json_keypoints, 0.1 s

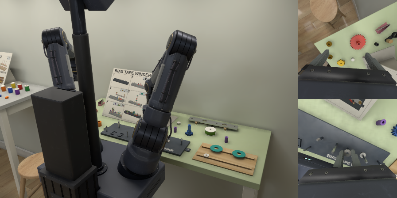R 318 -84 63, 0 0 -100, 50 -87 0, 22. L 384 464 152, 1 0 -100, 87 -50 0, 110. Base. Camera -662 -608 663, 81 46 -37, 48 -87 -2
{"right": {"points": [317.4, -83.8, 182.9, 307.4, -65.6, 62.9, 328.3, -101.8, 62.9]}, "left": {"points": [383.3, 464.2, 271.8, 440.2, 431.8, 152.1, 327.6, 496.7, 151.6]}, "base": [0.0, 0.0, 0.000]}

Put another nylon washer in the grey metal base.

{"right": {"points": [317.4, -83.9, 180.1, 308.5, -67.9, 60.1, 327.0, -99.8, 60.2]}, "left": {"points": [383.4, 464.0, 271.8, 440.4, 431.7, 152.0, 327.7, 496.6, 151.5]}, "base": [0.2, -0.3, 0.000]}
